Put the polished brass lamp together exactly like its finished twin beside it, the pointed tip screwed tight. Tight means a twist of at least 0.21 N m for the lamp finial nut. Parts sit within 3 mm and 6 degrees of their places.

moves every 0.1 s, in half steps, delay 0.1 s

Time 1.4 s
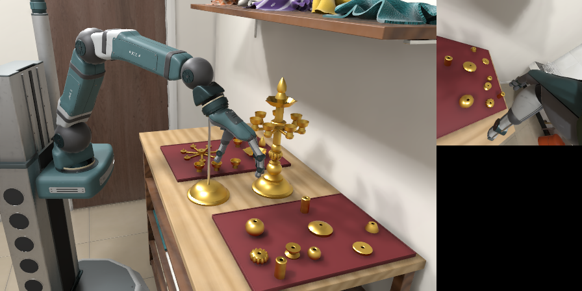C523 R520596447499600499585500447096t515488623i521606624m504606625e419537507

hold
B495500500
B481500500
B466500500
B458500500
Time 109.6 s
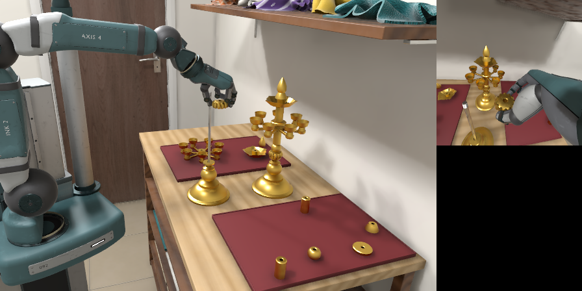C523 R508571493509587549599499483027t515518624i515574625m506545563e393527434

R472466567502484500500
R478484555500488500500
R482496542500490500500
R489500525
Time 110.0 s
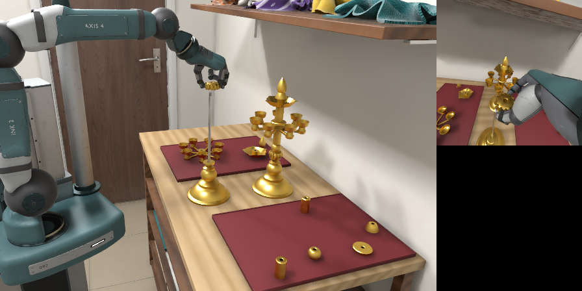C523 R502561508503587549600499496027t515518624i515574625m506545563e396527435

hold
hold
hold
R498508500
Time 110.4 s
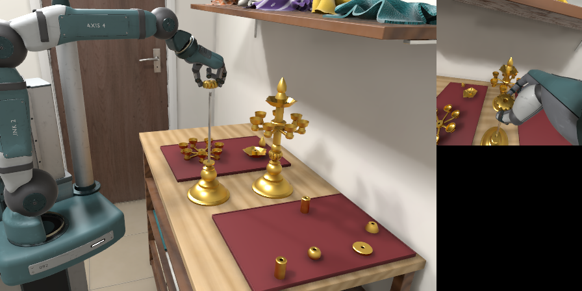C523 R501561511502587550600499499027t515518624i515574625m506545563e396527435

R500516498
R500518498
R500518500
R500530500
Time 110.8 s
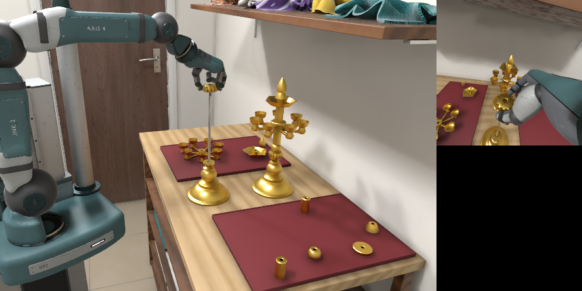C523 R501564511502587550600499498027t515518624i515574625m506545563e396527435

R500548500
R500570498
R500588498
R500598500
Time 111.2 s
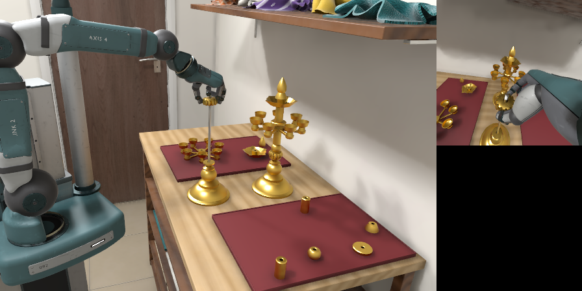C523 R501576511502587550600499498027t515518624i515574625m506545563e396527435

R500600500
R500600498
R500600500
R500598500
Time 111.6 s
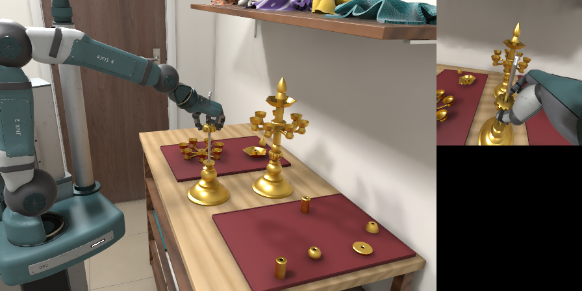C523 R501598511502587550600499498027t515518624i515574625m506545563e399527437

R498596498
R500582498
R500564500
R500540498
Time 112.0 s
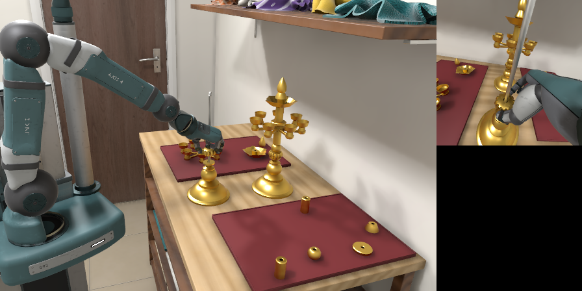C523 R501615511502587550600499498026t515518624i515574625m506545563e406528441

R500524498t502515497i502486497
R500512500t501505499i501495499
Rt500499500i500501500
Rt500497500i500503500
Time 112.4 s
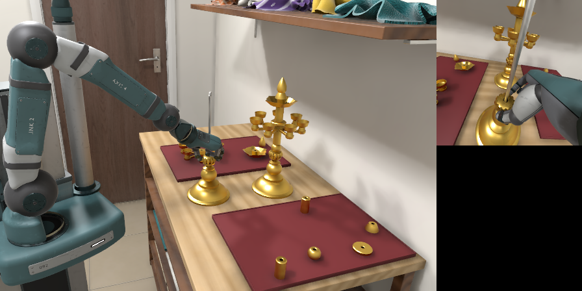C523 R501622511502587550600499498027t515518624i515575625m506545563e409529443

Rt500495500i500505500
Rt500492500i500508500m500499505
Rt500494500i500506500m500500506
Rt500497500m500500507
